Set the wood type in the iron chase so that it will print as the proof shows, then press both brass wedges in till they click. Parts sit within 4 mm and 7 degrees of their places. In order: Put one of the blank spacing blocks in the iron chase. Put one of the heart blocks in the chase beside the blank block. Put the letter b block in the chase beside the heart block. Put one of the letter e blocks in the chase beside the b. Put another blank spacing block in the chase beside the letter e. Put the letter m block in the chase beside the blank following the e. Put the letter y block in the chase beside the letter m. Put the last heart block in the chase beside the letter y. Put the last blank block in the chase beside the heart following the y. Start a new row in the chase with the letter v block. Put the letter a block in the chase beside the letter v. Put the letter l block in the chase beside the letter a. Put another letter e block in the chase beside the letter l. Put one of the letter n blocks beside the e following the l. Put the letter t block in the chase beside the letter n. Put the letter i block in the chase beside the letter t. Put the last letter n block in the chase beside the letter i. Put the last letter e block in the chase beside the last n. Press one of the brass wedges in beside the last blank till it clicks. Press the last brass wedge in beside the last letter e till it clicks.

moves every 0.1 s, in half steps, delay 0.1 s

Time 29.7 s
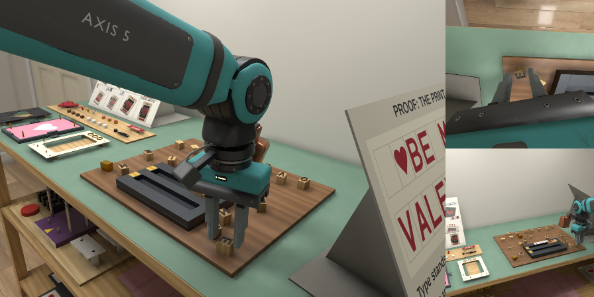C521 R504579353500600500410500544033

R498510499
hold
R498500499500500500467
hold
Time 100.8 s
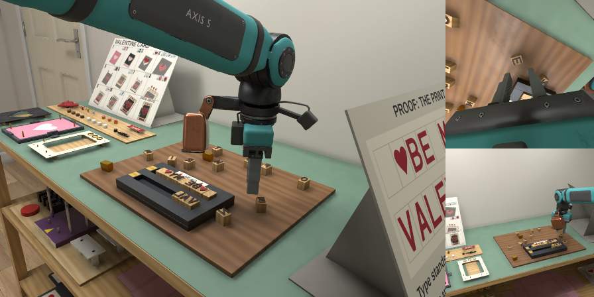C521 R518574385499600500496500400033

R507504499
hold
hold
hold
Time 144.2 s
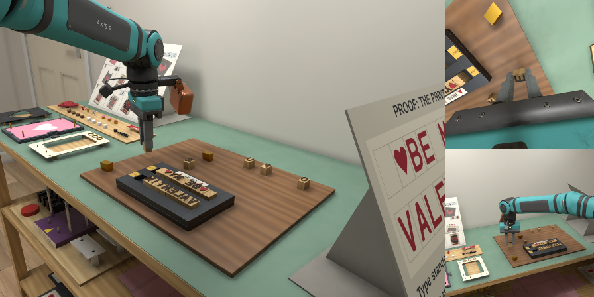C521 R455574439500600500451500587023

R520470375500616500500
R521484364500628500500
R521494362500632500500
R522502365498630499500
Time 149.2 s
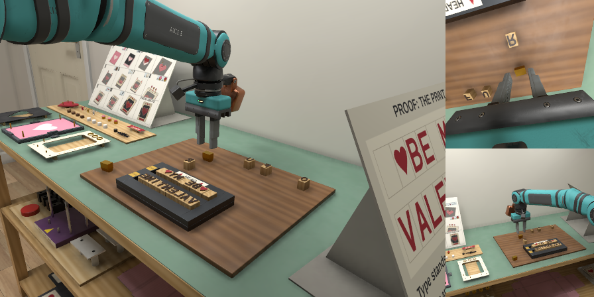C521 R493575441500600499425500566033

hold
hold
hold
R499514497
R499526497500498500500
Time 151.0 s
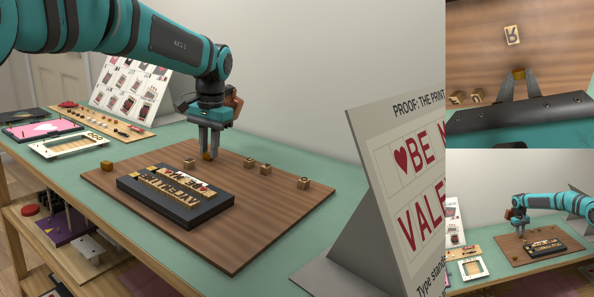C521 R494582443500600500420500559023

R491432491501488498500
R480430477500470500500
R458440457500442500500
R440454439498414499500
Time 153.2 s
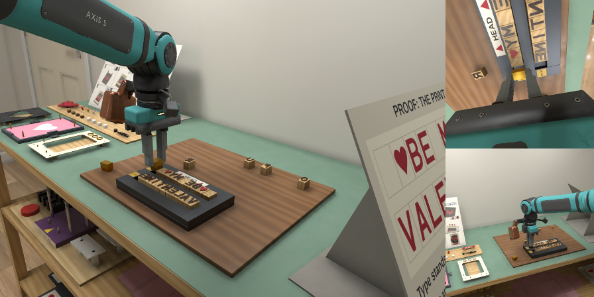C521 R466575414500600500434500425023

R500512500
R499512497
R499512497
R499512497
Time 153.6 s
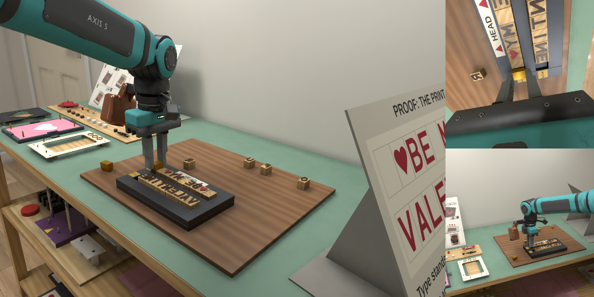C521 R466577414500600500433500425023

R501510498
hold
hold
hold
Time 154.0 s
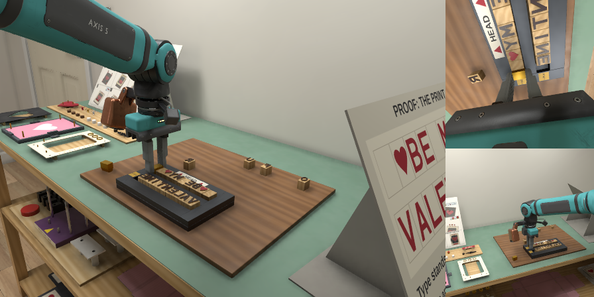C521 R466579414500600500433500425023

hold
R499504497
R499510497
R499512497
R499516497
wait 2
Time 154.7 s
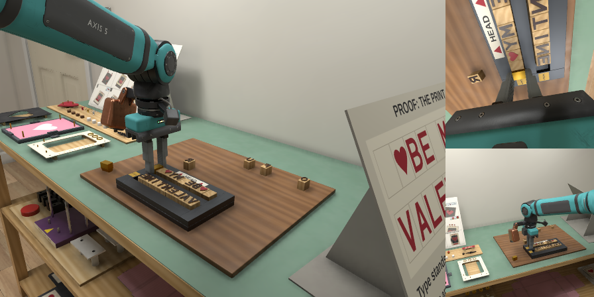C521 R466579414500600501433501425023

hold
R501504498
R501494498
R501492498
hold
hold
hold
R499496497
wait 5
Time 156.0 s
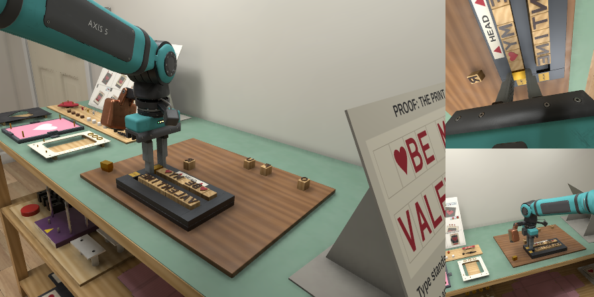C521 R466579414500600500433500425023

hold
hold
R499496497500500500510
R499498497
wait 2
R500498500
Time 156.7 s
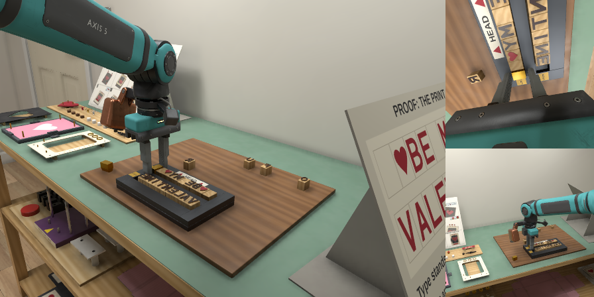C521 R466579414500600500433500425033

hold
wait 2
R501482498
R498468499500502500500
R488460501500514500500
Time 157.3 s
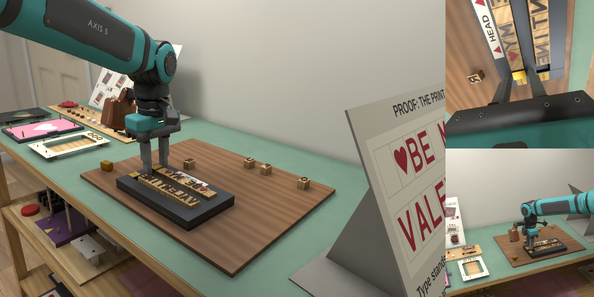C521 R466579414500600500433500425033

R472460507500534500500
R447468515500568500500
R421476523500600500500
R402486527500622500500
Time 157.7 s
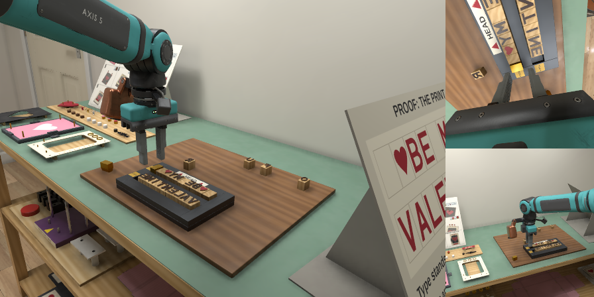C521 R463574415500600500424500435033

R393492532500634500500
R390498533500638500500
R393506532500636500500
R411518525502614501500
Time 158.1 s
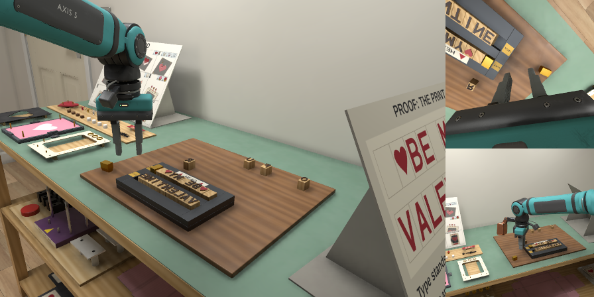C521 R450572419500600500401500485033

R433526517502584501500
R460524510502550501500
hold
R491504500500510500500
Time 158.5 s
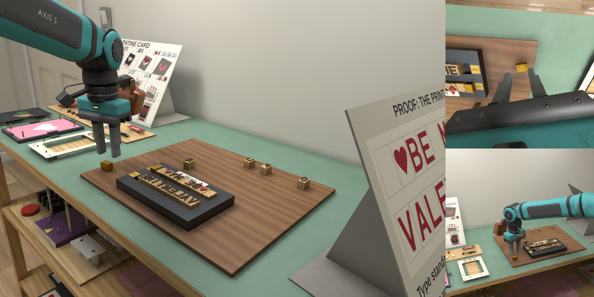C521 R437575423500600500409500542033

R499500497
hold
hold
hold
hold
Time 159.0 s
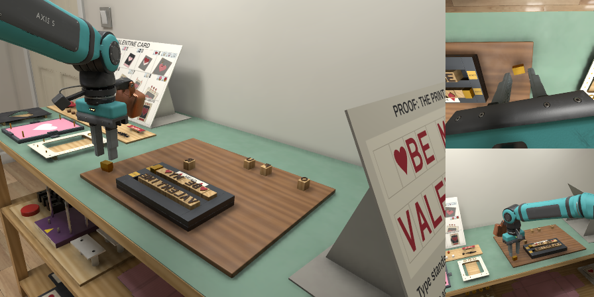C521 R435577424500600500412500548033

hold
hold
R501496498
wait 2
R503512497
R503524497
R503532497
R502528496
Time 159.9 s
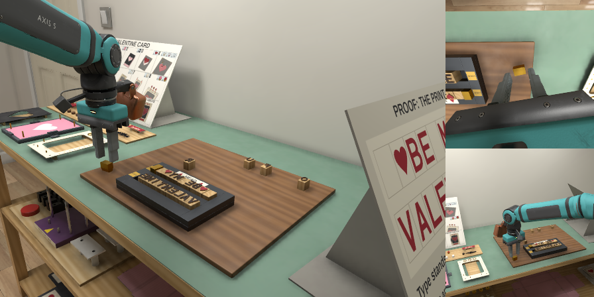C521 R436579423500600500412500548033

hold
R501508498
R501502498
R501500498500498500467
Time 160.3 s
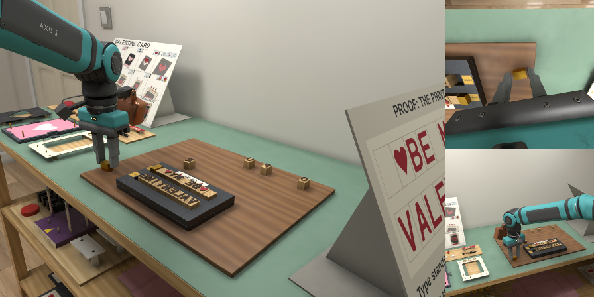C521 R436582423500600500412500548033

hold
hold
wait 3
R501474498
R502450496500498500500
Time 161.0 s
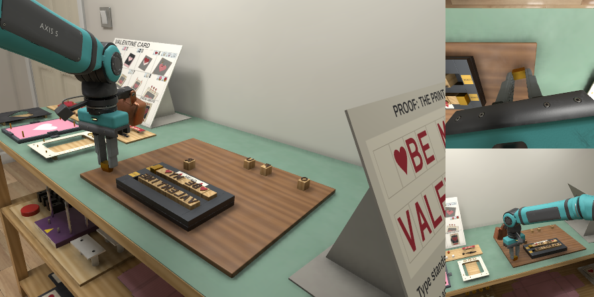C521 R436582423500600500412500548023

R509434491500486500500
R519432482500466500500
R539444467500432500500
R559458452500402500500
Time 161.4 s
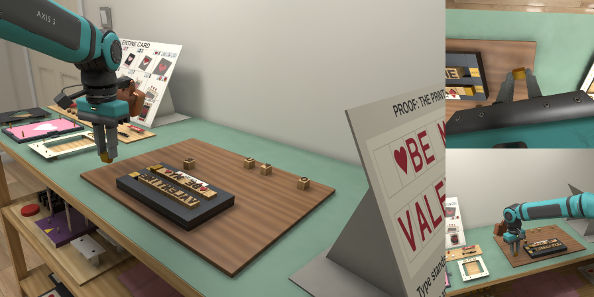C521 R437575423500600500410500543023

R573472441500378500500
R580484436500368500500
R581494434500364500500
R579500437500366500500
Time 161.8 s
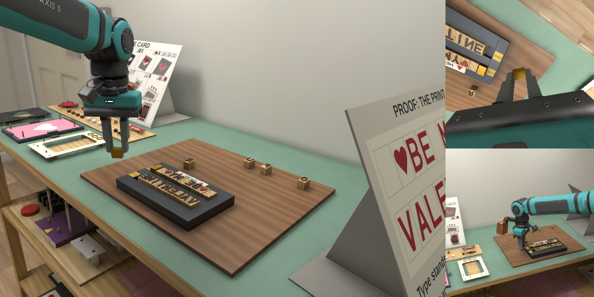C521 R446570415500600500401500489023

R566510447498388499500
R549516461498416499500
R529526476498450499500
R515532487
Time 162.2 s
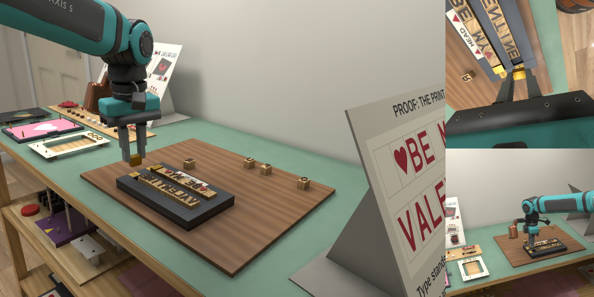C521 R456570408500600500422500437023

R505526494
hold
hold
hold
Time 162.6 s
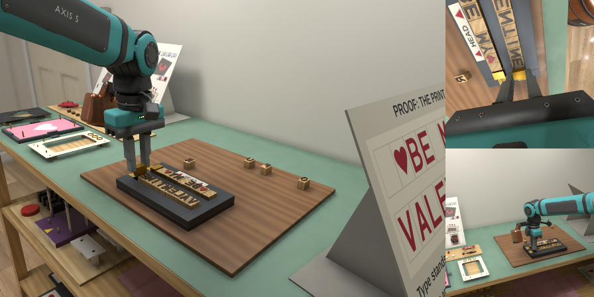C521 R458575406500600500433500426023

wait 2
R499500497500498500500
R499504497
R500510496
R501512498
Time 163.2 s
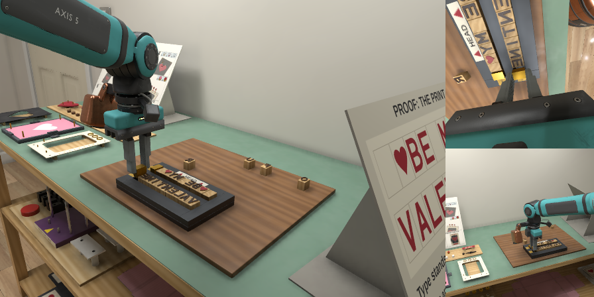C521 R458576406500600500434500425023

R501514498
R501514498
R499512497
hold
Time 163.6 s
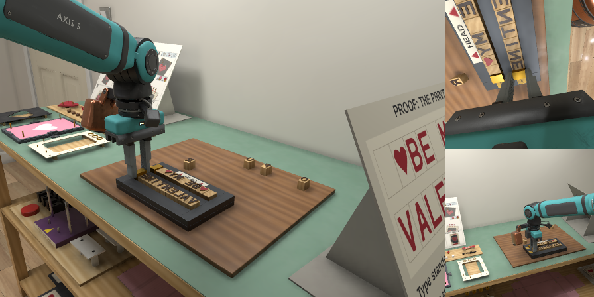C521 R459578405500600500434500425023

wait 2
R501504498
R501510498
R501512498
R501516498
R501516498500500500500
hold
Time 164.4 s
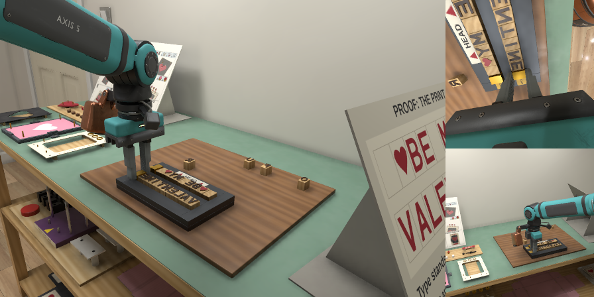C521 R458579405500600500434500425023

hold
hold
R502504496
R502494496
R502492496
hold
hold
hold
R499496497
hold
R499496497500500500500
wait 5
R501498498500500500510
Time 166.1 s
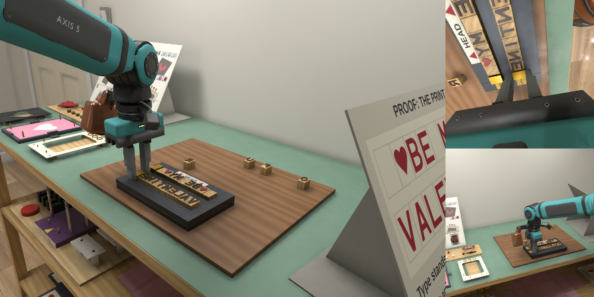C521 R458579405500600500434500425023

hold
hold
hold
R498498499
hold
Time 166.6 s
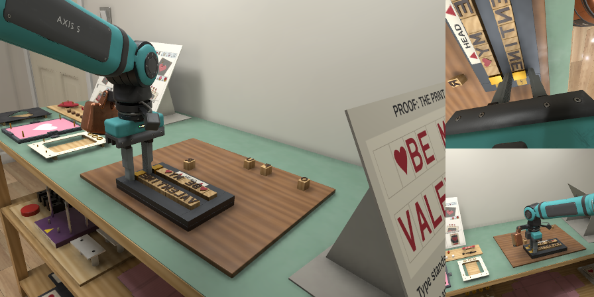C521 R458579405500600500434500425033

hold
R496498498
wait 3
R501494498
R501476498
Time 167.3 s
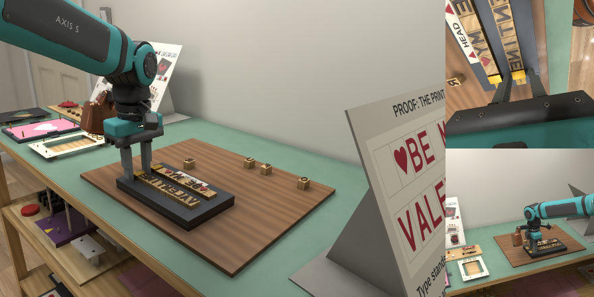C521 R458579406500600500434500425033

R501454498500500500517
R501420498
R501390498500500500532
R501368498
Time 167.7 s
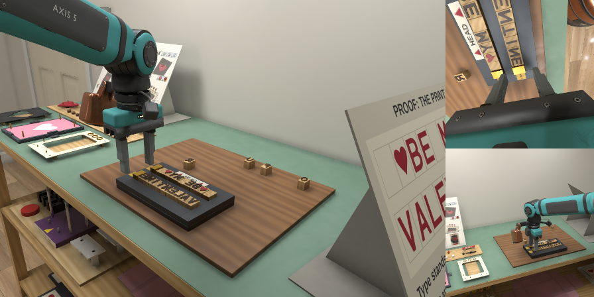C521 R458573406500600500434500425060

R499356497500500500509
R499368497
R499390497
R499428497
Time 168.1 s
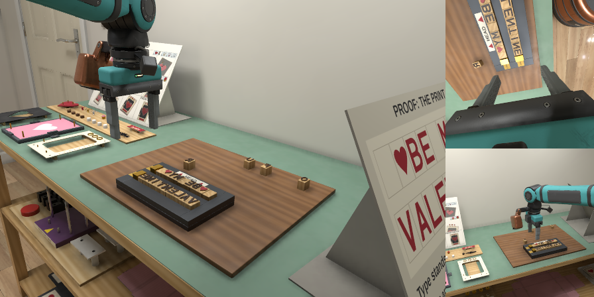C521 R458553405500600500434500425080

hold
hold
hold
hold
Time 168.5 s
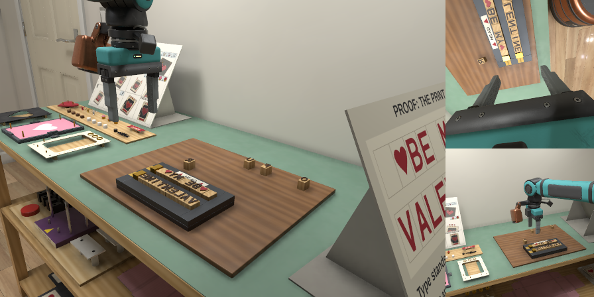C521 R458546405500600500434500425080

hold
hold
hold
R501498498
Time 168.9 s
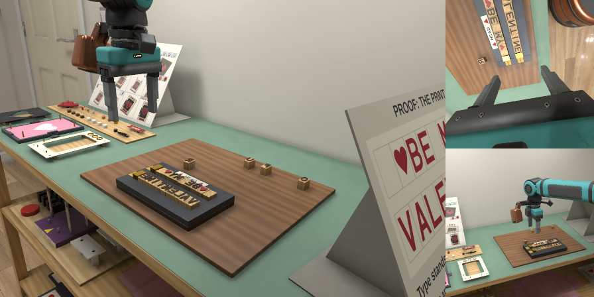C521 R458546405500600500434500425080

hold
hold
R501498498
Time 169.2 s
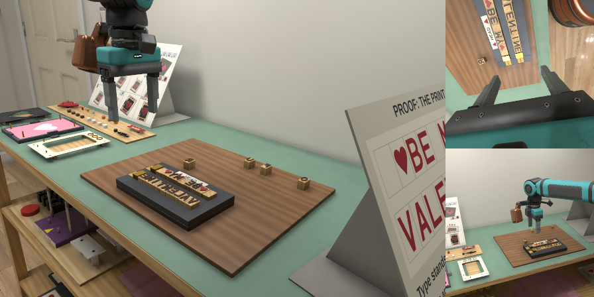C521 R458546405500600500434500425080

done
